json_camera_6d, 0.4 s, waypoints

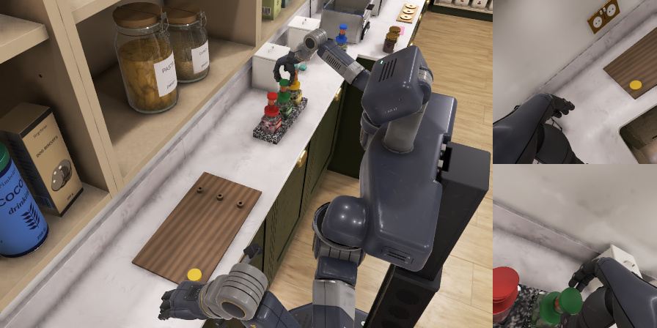R 154 -339 1607, -1 74 67, -71 -48 52, 39, tips 15 19 124, 24 73 125, 6 73 125, -10 42 56, -22 41 51. L -101 312 820, 0 73 68, 90 30 -32, 96, tips 15 12 123, 21 -106 124, 4 -106 125, -13 -107 122, -28 -104 102. Base. Camera 1047, 0 -73 -68
{"right": {"position": [0.154, -0.339, 1.607], "rotation": [-0.703, 0.469, -0.535, -0.711, -0.476, 0.517], "gripper": 0.039, "thumb": [0.015, 0.019, 0.124], "index": [0.024, 0.073, 0.125], "middle": [0.006, 0.073, 0.125], "ring": [-0.010, 0.042, 0.056], "little": [-0.022, 0.041, 0.051]}, "left": {"position": [-0.101, 0.312, 0.820], "rotation": [0.440, -0.612, 0.657, 0.898, 0.297, -0.325], "gripper": 0.096, "thumb": [0.015, 0.012, 0.123], "index": [0.021, -0.106, 0.124], "middle": [0.004, -0.106, 0.125], "ring": [-0.013, -0.107, 0.122], "little": [-0.028, -0.104, 0.102]}, "base": [0.000, 0.000, 0.000]}

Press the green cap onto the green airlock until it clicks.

{"right": {"position": [0.154, -0.350, 1.598], "rotation": [-0.703, 0.483, -0.522, -0.711, -0.480, 0.514], "gripper": 0.044, "thumb": [0.015, 0.018, 0.124], "index": [0.024, 0.074, 0.125], "middle": [0.006, 0.074, 0.125], "ring": [-0.010, 0.040, 0.063], "little": [-0.021, 0.040, 0.058]}, "left": {"position": [-0.101, 0.313, 0.820], "rotation": [0.440, -0.612, 0.657, 0.898, 0.296, -0.325], "gripper": 0.096, "thumb": [0.015, 0.012, 0.123], "index": [0.021, -0.106, 0.124], "middle": [0.004, -0.106, 0.125], "ring": [-0.013, -0.107, 0.122], "little": [-0.028, -0.104, 0.102]}, "base": [0.000, 0.000, 0.000]}
